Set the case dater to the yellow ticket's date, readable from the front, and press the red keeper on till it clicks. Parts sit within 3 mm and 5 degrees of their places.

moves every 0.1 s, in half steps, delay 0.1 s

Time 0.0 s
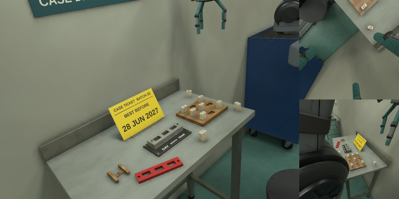C526 R563549525499600500424499435128e614469496

hold
B500501503
B500503512
B500505525
B500508538
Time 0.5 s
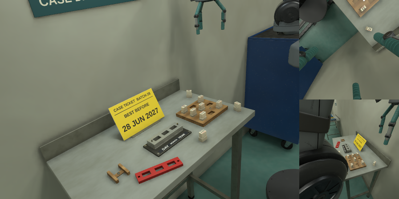C526 R561549522499600500426499433128e614469495

B500511548
B501513557
B502514564
B502516570
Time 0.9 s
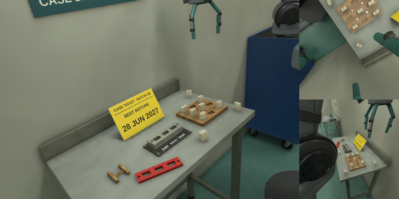C526 R549549499499600500437500422128e606469482

B503517574
B505517575
B506516574
B506515572
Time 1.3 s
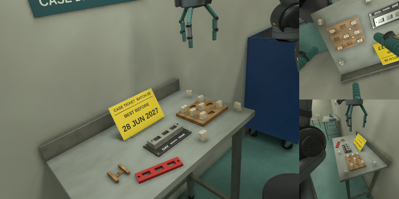C526 R537549463500600500457500410128e596469460

B506514568
B506512562
B506510554
B506508543
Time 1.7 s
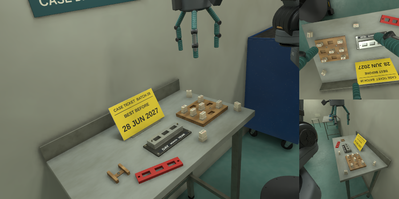C526 R532549431500600500476500403128e591469439

B504506531
B502504520
hold
hold
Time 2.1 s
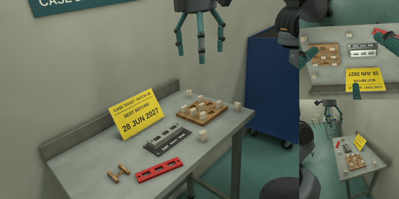C526 R532549417500600500484500401128e590469428

hold
hold
hold
R505504504500502500460
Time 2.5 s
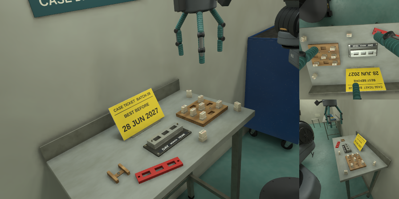C526 R532549418500600500484499401128e590469429

R512514513501504498460
R529534532501508498460
R548552549500514500460
R567570567500518500460
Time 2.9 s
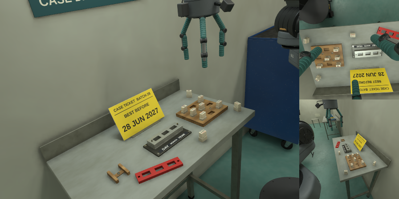C526 R536555423500600500479500402112e592468430

R578582577500522500460
R583590581500524500460
R580588578500522500460
R567570563503518499467
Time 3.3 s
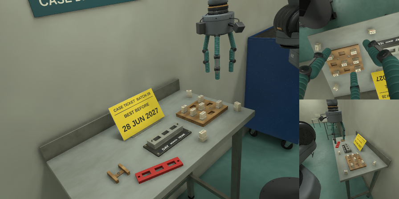C526 R553573440500600499463499407076e601465436

R549550548503514499500
R539542540501510498500
R538542537501510498500e483504506
R536540536500510500500e479508494
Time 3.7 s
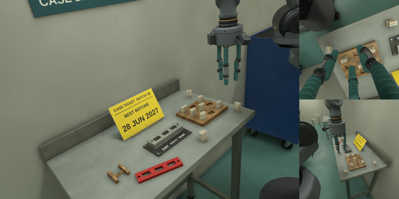C526 R564585451500600499453499412048e601465441

R535538532502510501500e480512497
R535538532503510499500e482516508
R534538534503510499500e485518518
R534546536503510499500e480524531
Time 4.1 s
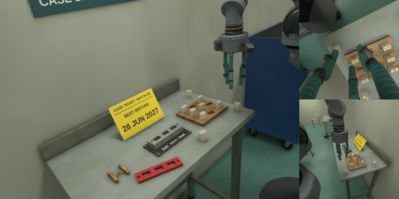C526 R572594458500600499446499416048e596468442

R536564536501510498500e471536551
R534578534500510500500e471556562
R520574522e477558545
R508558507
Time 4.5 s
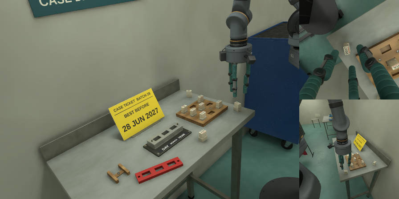C526 R580609466500600499440499420048e591476453

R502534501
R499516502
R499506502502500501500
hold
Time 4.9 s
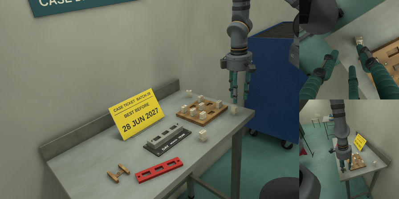C526 R580615466500600500440500420048e588483458

hold
R491500490500502500489
R482500480501504498500
R466502464501506498500
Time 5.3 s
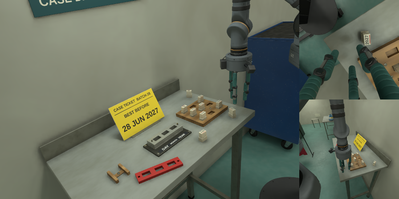C526 R579615466500600500439500421047e587483457

R455506454501510498500
R462522458500508500500
R478538473
R491536490500502500500
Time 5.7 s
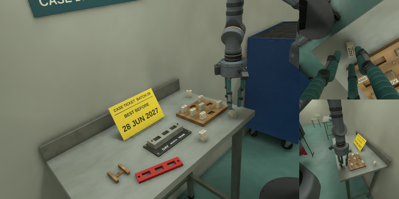C526 R571618457501600500435500424037e580486450

R497526501500502500472
R499512502
hold
hold
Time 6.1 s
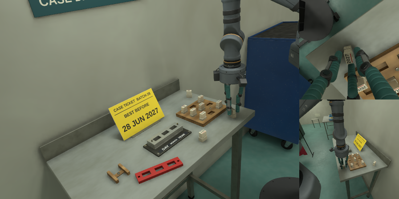C526 R570624456501600500434500425028e575491452

hold
hold
hold
hold
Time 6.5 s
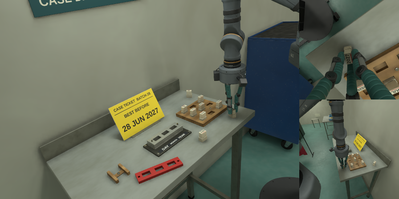C526 R570624456500600500434500425019e575491452

hold
hold
R502492501
R500480500
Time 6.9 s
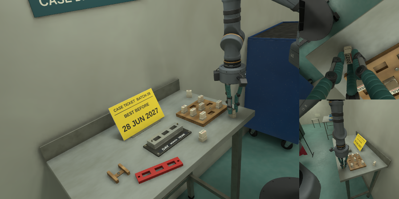C526 R570623456500600500434500425018e575491451

R498454499
R492434497500494500500
R477436492500478500500
R456448486500460500500e491456484
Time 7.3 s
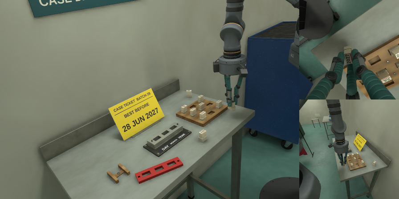C526 R569612455500600500437500422018e581483448

R427470478500438500500e471482481
R401488473498416499500e463508474
R392498465498408499500e452522474
R390500462499406502500e446526480
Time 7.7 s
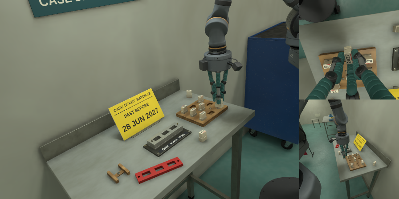C526 R552607450501600500483500401018e577479442

R390502464499404502500e447528481
R387502465497404501500
R389502466497406501500
R390500464499406502500
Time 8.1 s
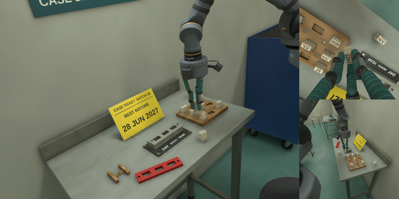C526 R527607442501600500553500415018e565485437

R399502467499412504500
R410506472497422503500
R437520481497446501500
R465532491499470502500
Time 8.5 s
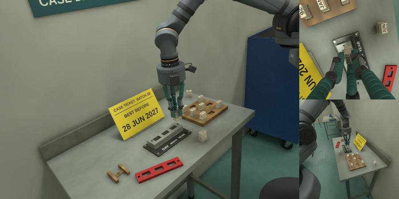C526 R507607436501600500592499461018e554496435

R484534496499486502500
R496524499499496502500
R499512502
hold
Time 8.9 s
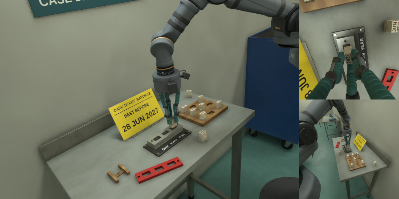C526 R504614435500600500595500470018e549502435

R500502500
hold
hold
hold
hold
